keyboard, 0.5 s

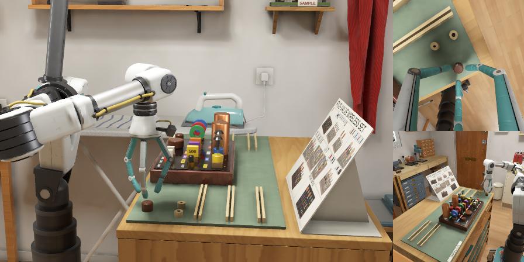R -125 463 1278, 1 100 -1, -89 1 -45, 40, tips 0 -27 200, 23 13 200, -23 13 200. Base. Camera 527, 0 23 97, 100 -1 0

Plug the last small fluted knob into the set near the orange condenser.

> f32
